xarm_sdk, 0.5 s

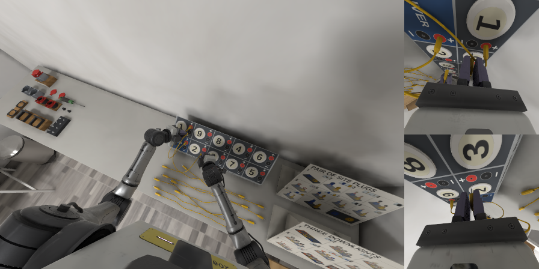R 381 68 141, 60 43 -67, -76 4 -65, 11. L 443 217 186, 56 -49 -67, 76 -3 65, 11. Base. Head 20 69. Camera 213 19 913, 34 12 -93, 34 -94 0
right.set_servo_cartesian([380.7, 67.6, 140.5, -135.7, 20.4, -74.2])
right.set_gripper_position(98)
left.set_servo_cartesian([442.5, 217.1, 185.9, 135.9, 20.7, 68.5])
left.set_gripper_position(96)
base.move(0.0, 0.0, 0.0)
head.move(20.1, 68.9)

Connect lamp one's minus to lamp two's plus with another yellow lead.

right.set_servo_cartesian([391.6, 67.5, 125.2, -135.5, 20.9, -73.8])
right.set_gripper_position(0)
left.set_servo_cartesian([453.1, 217.2, 172.0, 135.4, 21.0, 68.2])
left.set_gripper_position(0)
head.move(20.2, 68.8)
